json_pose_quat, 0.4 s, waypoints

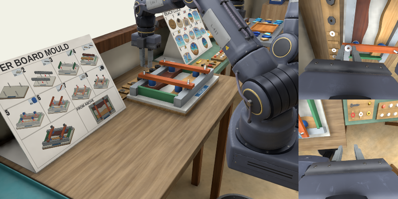R 331 -425 192, 0 0 -100, 0 -100 0, 36. L 565 -48 126, 0 0 -100, -100 0 0, 23. Base. Camera 5 892 515, 45 -77 -45, -86 -50 0
{"right": {"position": [0.331, -0.425, 0.192], "rotation": [0.001, -1.000, -0.002, 0.001], "gripper": 0.036}, "left": {"position": [0.565, -0.048, 0.126], "rotation": [0.002, 0.706, -0.708, -0.002], "gripper": 0.023}, "base": [0.000, 0.000, 0.000]}

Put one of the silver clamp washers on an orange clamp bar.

{"right": {"position": [0.331, -0.424, 0.192]}, "left": {"position": [0.567, -0.035, 0.117], "rotation": [0.002, 0.707, -0.707, -0.002], "gripper": 0.000}}
